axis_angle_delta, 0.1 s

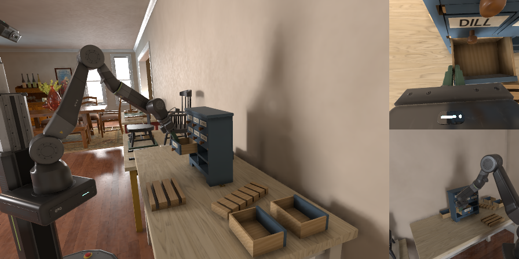R 438 465 943, 32 32 -89, 71 -71 0, 5. Base. Camera 975 -555 1252, -38 90 -21, 93 38 -4

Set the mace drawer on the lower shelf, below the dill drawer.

position: 0.6 0.8 0.0; rotation: -0.04 0.01 -1.00 1.5; gripper: 0.0
base: 0.0 0.0 0.0
